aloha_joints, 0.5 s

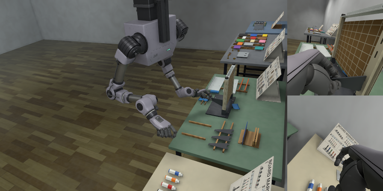R joints -31 8 132 -1 -48 0, 351 -303 296, 26 -11 -96, 96 11 25, 29, tips 15 16 109, 24 77 109, 5 44 74, -11 40 66, -27 37 60. L joints -40 8 76 -90 -53 -163, 179 438 129, 72 30 -62, 25 -95 -16, 0, tips 15 -40 123, 21 -53 125, 5 -51 125, -12 -43 56, -28 -40 51. Torso joints 642. Base. Camera 984 -988 1095, -66 58 -49, 70 71 -10
[-0.693, 0.147, 1.325, -1.562, -0.923, -2.843, 0.00, 0.015, -0.040, 0.123, 0.021, -0.053, 0.125, 0.005, -0.051, 0.125, -0.012, -0.043, 0.056, -0.028, -0.040, 0.051, -0.549, 0.141, 2.301, -0.013, -0.846, -0.005, 0.31, 0.015, 0.016, 0.109, 0.024, 0.077, 0.109, 0.005, 0.044, 0.074, -0.011, 0.040, 0.066, -0.027, 0.037, 0.060, 0.642, 0.000, 0.000, 0.000]

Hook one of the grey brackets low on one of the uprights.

[-0.687, 0.148, 1.306, -1.572, -0.923, -2.827, 0.00, 0.019, -0.067, 0.110, 0.020, -0.037, 0.117, 0.005, -0.038, 0.117, -0.012, -0.043, 0.056, -0.027, -0.040, 0.051, -0.549, 0.140, 2.301, -0.013, -0.846, -0.005, 0.30, 0.015, 0.016, 0.109, 0.024, 0.076, 0.110, 0.005, 0.044, 0.074, -0.012, 0.040, 0.066, -0.027, 0.037, 0.059, 0.642, 0.000, 0.000, 0.000]
